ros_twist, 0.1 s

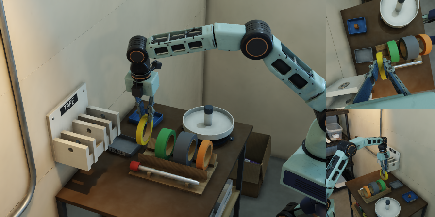R 554 295 201, 7 -17 -98, -95 -30 -2, 17. Base. Camera -394 1351 1176, 53 -64 -56, -77 -63 -1

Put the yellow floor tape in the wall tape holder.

twist: {linear: {x: -0.018, y: 0.073, z: 0.091}, angular: {x: -0.12, y: -0.20, z: 0.62}}
gripper: {position: 0.000}
cmd_vel: {linear: {x: 0.000, y: 0.000}, angular: {z: 0.00}}
